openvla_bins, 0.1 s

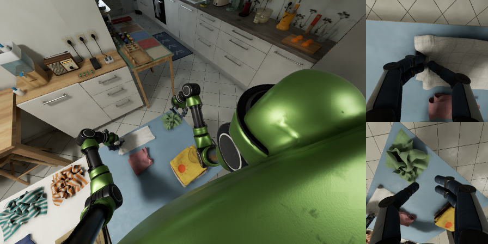R -26 -57 826, 0 53 85, 97 19 -12, 31, tips 0 -25 146, 12 24 147, -12 23 147. L -449 168 853, 0 52 85, 84 -46 28, 4, tips 0 10 141, 12 -11 144, -12 -12 144. Base. Camera 1649, 0 -53 -85

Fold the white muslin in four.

128 128 128 128 128 128 63 128 128 128 128 128 128 128 128 128 128 128 128 128 128 128 0 128 128 128 128 129 128 128 129 128 128 128 128
